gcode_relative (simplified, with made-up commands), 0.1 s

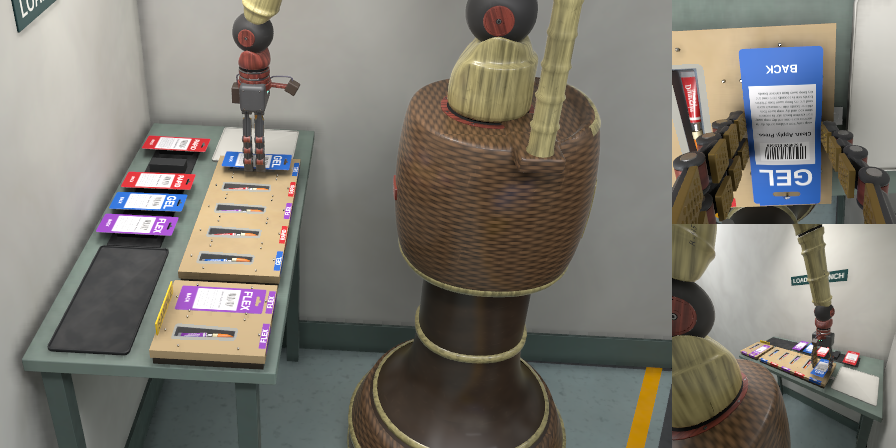R 496 -116 61, 0 0 -100, -5 -100 0, 65. Camera 339 1397 871, -1 -84 -54, -100 -1 3

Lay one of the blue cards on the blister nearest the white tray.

G91 G1 X-0.6 Y-0.2 Z-1.5 A0.0 B0.0 C0.5 S63.6
